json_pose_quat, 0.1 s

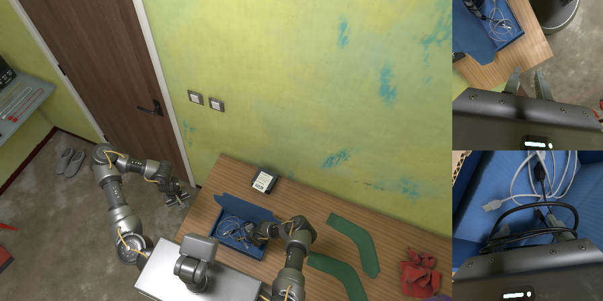R 462 -15 50, 32 25 -91, 57 72 40, 79. L 378 296 319, 0 -18 -98, -71 70 -12, 30. Base. Camera -61 -196 1793, 46 25 -85, 41 -91 -5
{"right": {"position": [0.462, -0.015, 0.050], "rotation": [0.108, 0.331, 0.921, 0.177], "gripper": 0.079}, "left": {"position": [0.378, 0.296, 0.319], "rotation": [0.036, 0.381, -0.920, 0.082], "gripper": 0.030}, "base": [0.000, 0.000, 0.000]}

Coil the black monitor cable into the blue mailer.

{"right": {"position": [0.463, -0.022, 0.040], "rotation": [0.137, 0.342, 0.921, 0.125], "gripper": 0.080}, "left": {"position": [0.378, 0.297, 0.319]}}
